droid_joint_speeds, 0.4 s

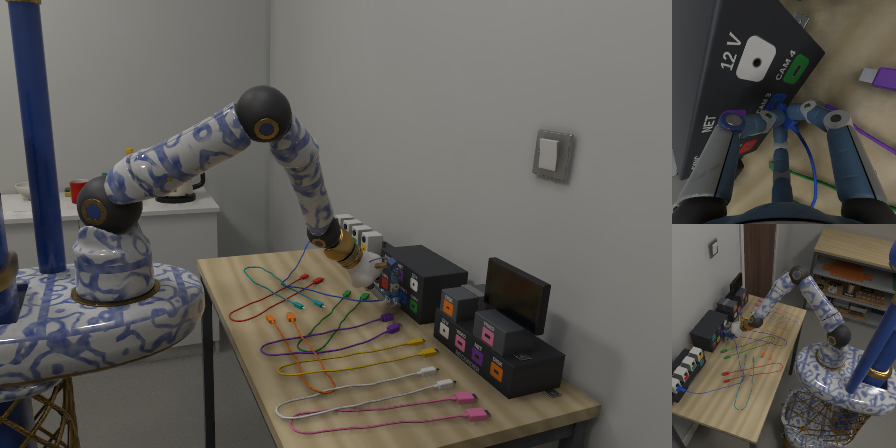R joints 32 53 36 112 29 -30 127, 660 -23 42, 72 -1 -69, -69 -1 -72, 8, tips 0 -7 142, 14 4 144, -14 2 144. Torso joints 513. Base. Camera 59 -1050 547, 38 88 -27, 92 -39 4

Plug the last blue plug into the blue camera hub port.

[-0.03, 0.01, -0.02, -0.05, 0.03, 0.03, -0.02, 1.00, 0.000, 0.000, 0.000, 0.000, 0.000, 0.000, 0.000, 0.000, 0.000, 0.000, 0.000, 0.000, 0.000]
